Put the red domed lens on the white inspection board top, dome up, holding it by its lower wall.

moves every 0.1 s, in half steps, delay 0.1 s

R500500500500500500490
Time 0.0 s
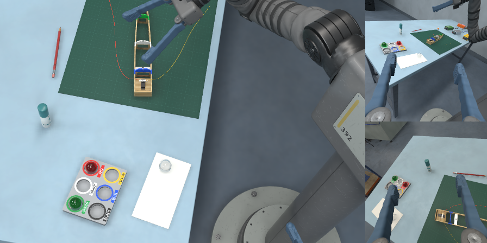C562 R501778453425556465464510593124e584809512 L572786333448526581583493555124e673820277

R494510488500496500500
R483526469503490500474
R470546444504484498500
R458562420507476498473
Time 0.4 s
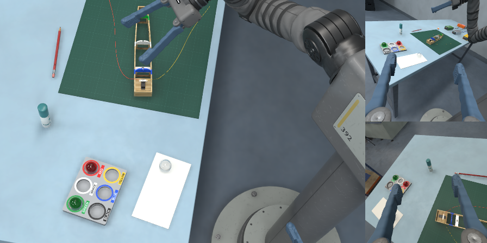C562 R499780451426557463461509592098e584809511 L572786333448526581583493555124e673820277

R454572402507472498500e463528456
R450578394508468499483e459530448
R453580391508468499500e457530444
R454580389508468499483e458528443
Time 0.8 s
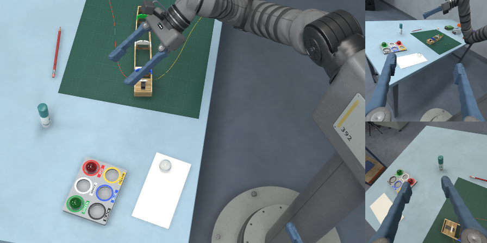C562 R492792436433559455448506585066e578813505 L572786333448526581583493555124e673820277

R457582389508468499500e459528438
R458584390508468499500e463530434
R462590392508468499500e466532429
R465594395508468499500e472534425
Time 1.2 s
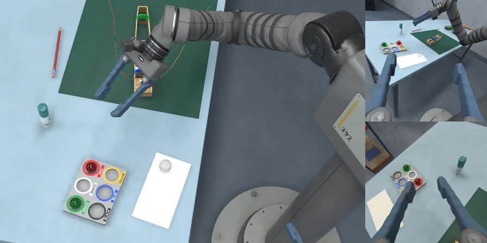C562 R485805418443563447434503575049e571817496 L572786333448526581583493555124e672820277

R470592404506472499500e479534429
R475586418506474499500e484530435
R480574434506480499500
R485560451503484500500
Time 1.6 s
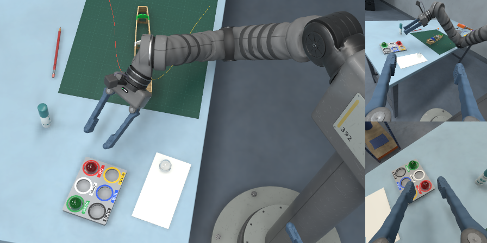C562 R480819404452565441423501564049e567822485 L572786333448526581583493555124e672820277

R489540469
R495522484500496500500
hold
hold
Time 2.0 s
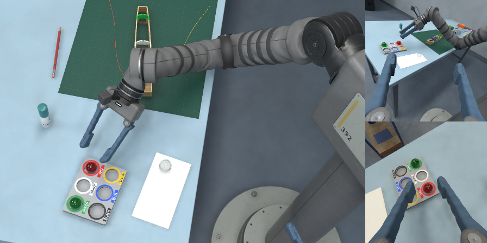C562 R478826398455566440420500560049e566824480 L572786333448526581583493555124e672820277

hold
R498502499
R490514490
R481528478
R478546473502500501500e502518464
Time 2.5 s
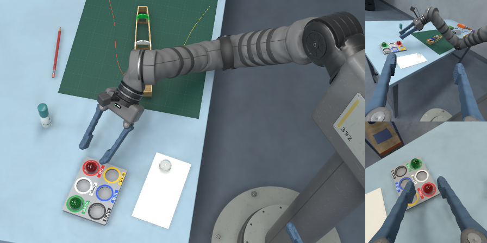C562 R478827398455566440420500560049e566824479 L572786333448526581583493555124e673820277

R481556475e510522465
R488558483e516522472
R493552492e514514488
R497538498500500500500e510504503
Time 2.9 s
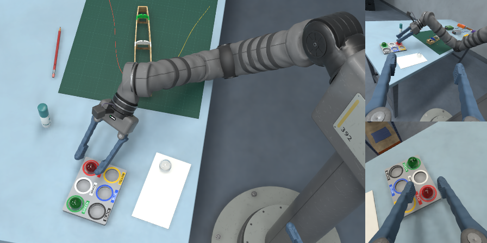C562 R475835394455566440420500560049e567827474 L572786333448526581583493555124e673820277

R500526500e505496514
R500514500e502494514
hold
hold
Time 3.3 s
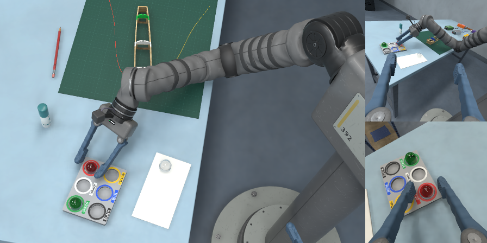C562 R474839394455566440420500559049e568827475 L572786333448526581583493555124e673820277

R500500500500500500477
hold
hold
hold
hold
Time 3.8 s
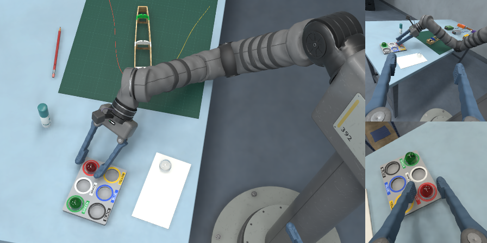C562 R475839394455566440420500560036e568827476 L572786333448526581583493555124e673820277

hold
hold
R500500500500500500495
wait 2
R500486500
R503472500
R518450493500496500500
R538440484500494500500e486486515
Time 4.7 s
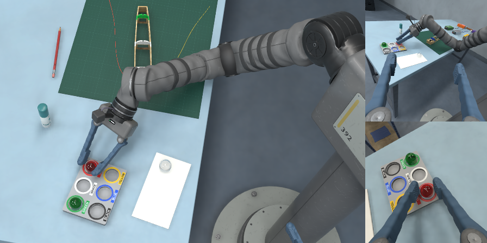C562 R475839394455566440420500560031e568827476 L572786333448526581583493555124e673820277

R572444472500488500500e499492517
R602458459498484499500e514500518
R622476453498480499500e527508518
R631492447498478499500e533514516
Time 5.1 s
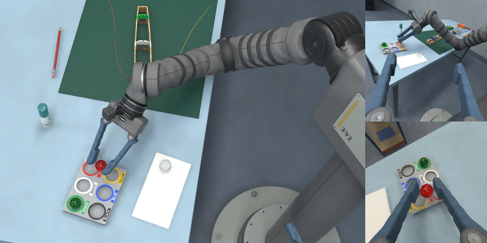C562 R484829390458566438417499556031e567825479 L572786333448526581583493555124e673820277

R635508445501478498500e541520512
R631520447500478500500e548524507
R619532453498480499500e552526502
R600540461498484499500e554528499
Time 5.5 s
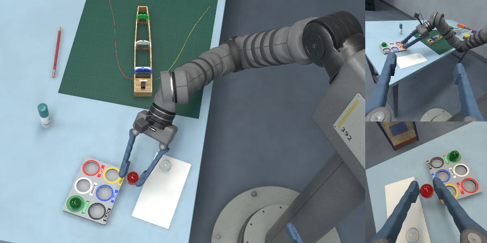C562 R502829383464566434412499547031e573828481 L572786333448525581583493555124e673820277

R569544472500488497500e548524497
R543540483
R520528493
R510516497500498500500
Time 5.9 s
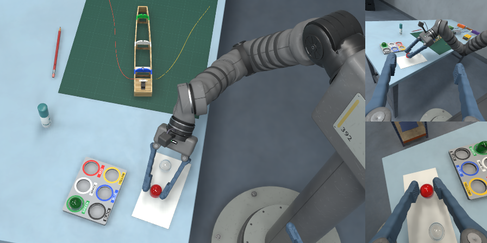C562 R517835377470566431408500540031e581832480 L572786333448525581583493555124e673820277

hold
hold
hold
hold
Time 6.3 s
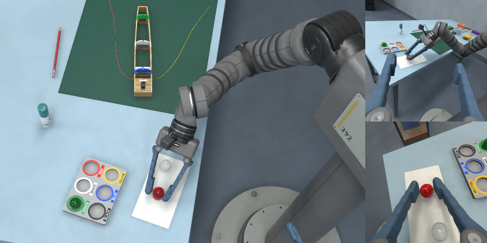C562 R519837376471566431408500538031e583833480 L572786333448526581583493555124e673820277

R498504499
R498508499500502500500
R498512499
R500512500
R500510500
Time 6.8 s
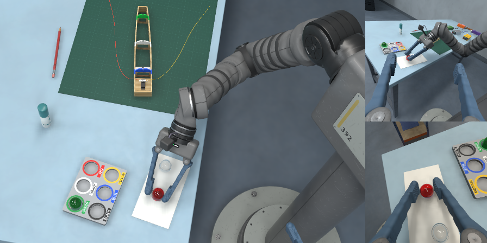C562 R519839376471566431408500539031e584833480 L572786333448526581583493555124e673820277

R500508500
hold
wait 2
R500502500500500500517
hold
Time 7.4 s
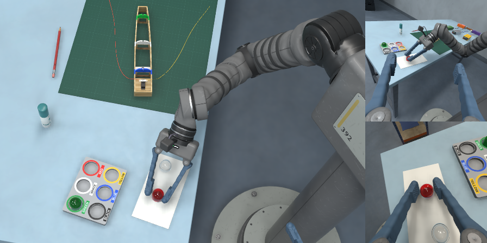C562 R519840376471566431408500539031e585833480 L572786333448526581583493555124e673820277

hold
hold
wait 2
R500490503
R501474506
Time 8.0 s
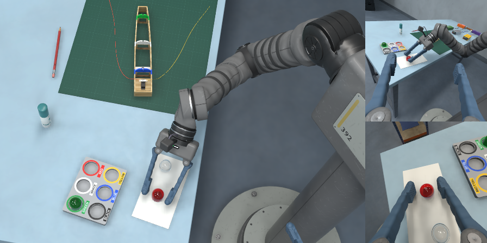C562 R519840376471566431408500539048e585833480 L572786333448526581583493555124e673820277

R505446514e470482512
R510418523e456470524
R518398536e448456541
R522392550e446442557
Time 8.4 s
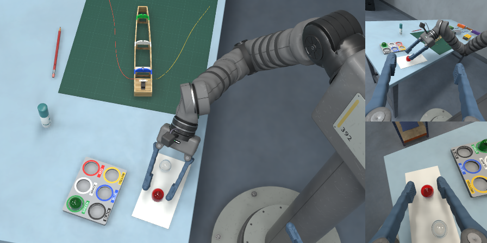C562 R519833378470566431408500539048e581831482 L572786333448526581583493555124e673820277

R524402554e456438564
R524422551e471444561
R518448539e482458547
R510472523e492476527
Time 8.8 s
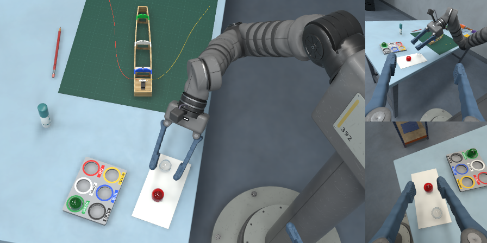C562 R523817386470566431408500540048e574822491 L572786333448525581583493555124e673820277

Re496488512
hold
hold
hold
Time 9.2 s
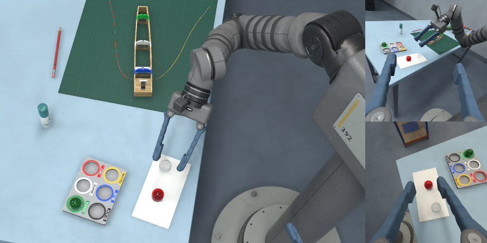C562 R524814389470566431408500539048e573819495 L572786333448525581583493555124e673820277

hold
hold
hold
hold
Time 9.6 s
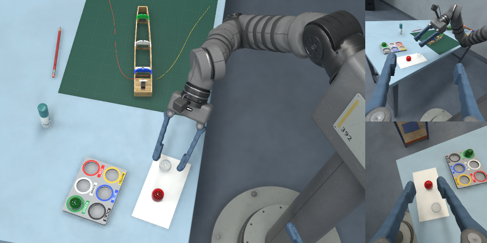C562 R524814389471566431408500539048e573819495 L572786333448526581583493555124e673820277

hold
hold
hold
hold
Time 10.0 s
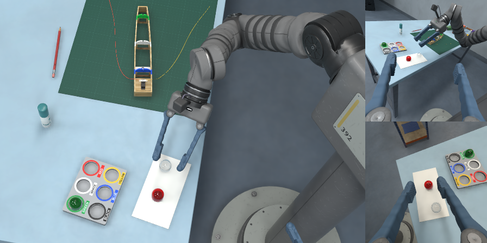C562 R524814389471566431408500539048e573819495 L572786333448526581583493555124e673820277

done
